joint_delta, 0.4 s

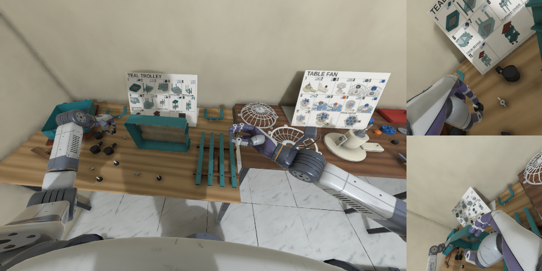R joints 22 64 -43 133 44 -11 115, 439 -70 272, 0 100 0, 98 0 -19, 34, tips 15 22 124, 24 71 125, 6 71 125, -10 40 66, -22 39 59. L joints 24 40 9 72 44 -65 -22, 605 554 63, 8 5 -100, -100 1 -8, 8, tips 15 -28 124, 16 -58 126, 6 -44 64, -10 -41 57, -22 -41 52. Torso joints 631. Base. Head 5 49. Camera 127 7 619, 65 5 -76, 8 -100 0

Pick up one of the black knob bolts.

R480436516497451470486499t500500500i500500500m500500500r500500500l501500500 L440509494698406497555492t502489498i501510496m500499499r499499499l500500500 E500500
